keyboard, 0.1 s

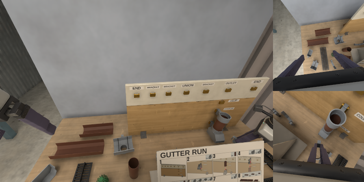R 536 525 342, -17 96 24, 82 0 58, 14. L -313 264 197, -4 94 34, 99 0 11, 128. Base. Camera 656, 0 54 84, 100 0 0

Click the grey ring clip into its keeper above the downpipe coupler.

R> a3 r25 w7 e2 x14
